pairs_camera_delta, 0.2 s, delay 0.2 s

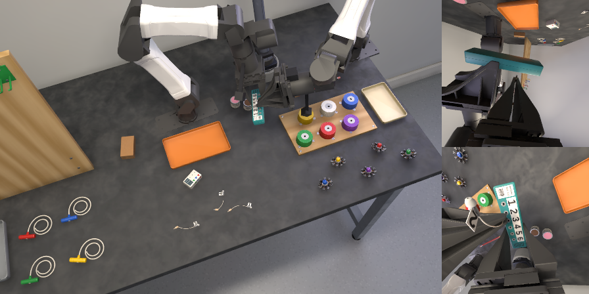R 101 -131 1125, 31 58 75, -95 18 26, 29. L 107 -117 1081, -96 16 25, -2 80 -60, 4. Camera 1863, -6 -50 -87

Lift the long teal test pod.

R: position x=+0 y=+0 z=+0 grip=-10 | L: position x=+1 y=+4 z=+7 rotation rx=-0.3 ry=+0.2 rz=+0.0 grip=-4
